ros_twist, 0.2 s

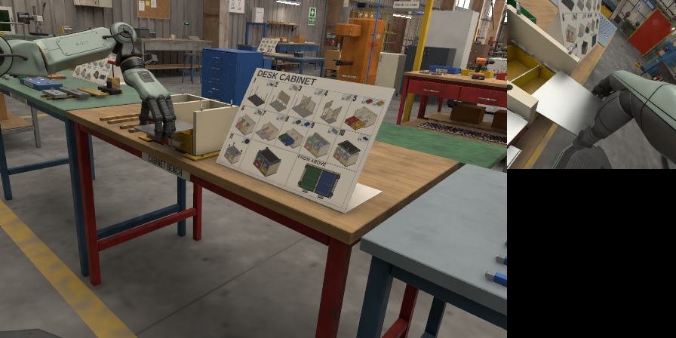R 509 -45 951, 1 2 -100, 15 -99 -1, 102, tips 20 -7 149, 27 114 151, 5 114 150, -16 114 146. Base. Camera 23 -1021 1233, 62 70 -34, 76 -64 6

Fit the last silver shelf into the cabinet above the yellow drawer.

twist: {linear: {x: 0.121, y: 0.020, z: -0.007}, angular: {x: 0.00, y: 0.00, z: -0.05}}
gripper: {position: 0.087}
thumb: {thumb_x: 0.000, thumb_y: 0.000, thumb_z: 0.000}
index: {index_x: 0.000, index_y: 0.000, index_z: 0.000}
middle: {middle_x: 0.000, middle_y: 0.000, middle_z: 0.000}
ring: {ring_x: 0.000, ring_y: 0.000, ring_z: 0.000}
cmd_vel: {linear: {x: 0.000, y: 0.000}, angular: {z: 0.00}}
